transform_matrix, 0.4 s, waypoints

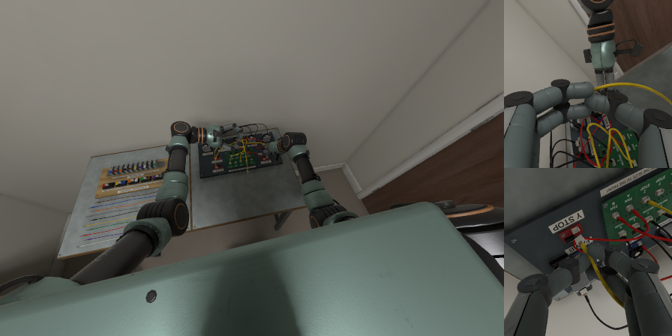R 596 -208 106, 45 25 -86, 24 89 38, 0, tips 0 -6 145, 12 7 147, -12 4 146. L 583 -78 271, -2 -95 -30, -76 21 -61, 0, tips 0 6 130, 12 -3 131, -12 -3 131. Base. Camera 120 -16 812, 50 -11 -86, -22 -98 0
right matrix: -0.863 0.237 0.446 0.596 0.373 0.895 0.247 -0.208 -0.340 0.379 -0.861 0.106; gripper: 0.000; thumb: 0.000 -0.006 0.145; index: 0.012 0.007 0.147; middle: -0.012 0.004 0.146
left matrix: -0.645 -0.763 -0.021 0.583 -0.219 0.212 -0.952 -0.078 0.732 -0.610 -0.304 0.271; gripper: 0.000; thumb: 0.000 0.006 0.130; index: 0.012 -0.003 0.131; middle: -0.012 -0.003 0.131
base: 0.000 0.000 0.000

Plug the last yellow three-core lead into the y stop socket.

right matrix: -0.847 0.280 0.453 0.610 0.414 0.881 0.228 -0.206 -0.335 0.380 -0.862 0.077; thumb: 0.000 0.000 0.143; index: 0.012 0.002 0.145; middle: -0.012 0.002 0.145
left matrix: -0.642 -0.767 0.002 0.583 -0.243 0.200 -0.949 -0.076 0.728 -0.610 -0.315 0.237; thumb: 0.000 -0.009 0.118; index: 0.012 0.009 0.122; middle: -0.012 0.008 0.123
